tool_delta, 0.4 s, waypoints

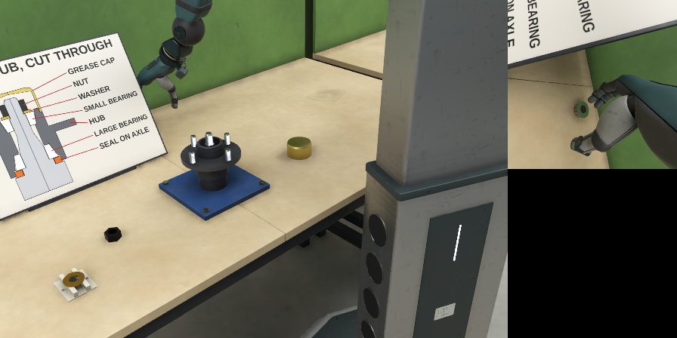R -271 529 1274, 4 97 25, -99 0 15, 67, tips 15 6 124, 24 87 125, 7 87 125. Base. Camera 599, -2 50 87, 100 5 0

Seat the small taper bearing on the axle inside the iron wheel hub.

R490548520498493492501t500500500i500500500m500500500 B500500500
